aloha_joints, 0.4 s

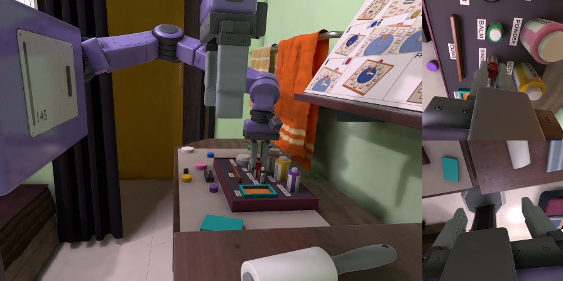R joints 151 46 54 119 -19 -101 89, 390 -167 297, 0 0 -100, 0 -100 0, 94. L joints 112 33 50 82 91 78 -81, 577 213 83, 0 0 -100, 99 -11 0, 18. Torso joints 683. Base. Camera 331 -499 333, 14 96 -25, 99 -14 4
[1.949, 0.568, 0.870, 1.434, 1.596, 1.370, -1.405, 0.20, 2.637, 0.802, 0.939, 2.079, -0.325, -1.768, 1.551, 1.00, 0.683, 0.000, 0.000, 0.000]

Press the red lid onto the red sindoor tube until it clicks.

[1.890, 0.553, 0.869, 1.392, 1.596, 1.330, -1.408, 0.00, 2.623, 0.788, 0.940, 2.060, -0.326, -1.766, 1.544, 1.00, 0.682, 0.000, 0.000, 0.000]
